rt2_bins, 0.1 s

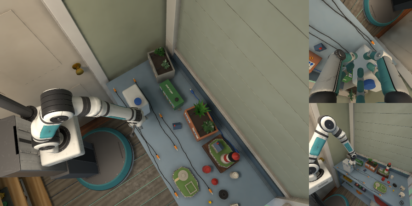R 487 15 224, 3 17 -99, -7 98 17, 35, tips 0 -26 146, 24 -8 146, 15 21 147, -15 21 147, -24 -8 146. Base. Camera 529 -333 1474, 7 32 -95, 95 -32 -4

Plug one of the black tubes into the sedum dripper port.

0 134 129 110 128 127 139 197 128 128 128 128 128 128 128 128 128 128 128 128 128 128 128 128 128 128
